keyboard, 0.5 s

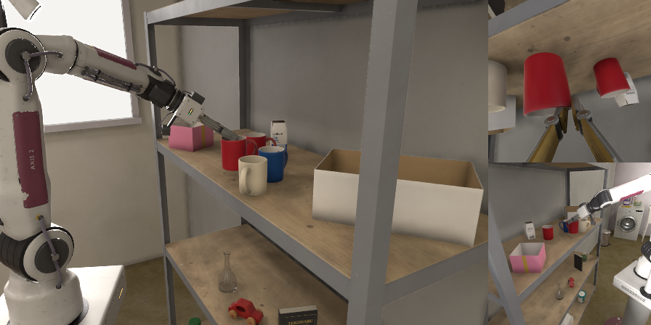R -42 243 1077, 78 57 25, -30 0 95, 8. Camera 1460, 0 29 96, 100 1 0

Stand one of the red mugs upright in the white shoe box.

> d2 r40 s8 x8
